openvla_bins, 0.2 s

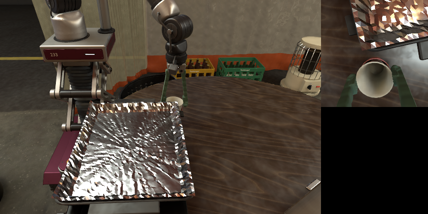R 50 -16 799, 0 84 54, -100 1 -3, 64. Camera 540, 0 -82 -57

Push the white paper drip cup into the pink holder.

127 130 130 128 128 128 162
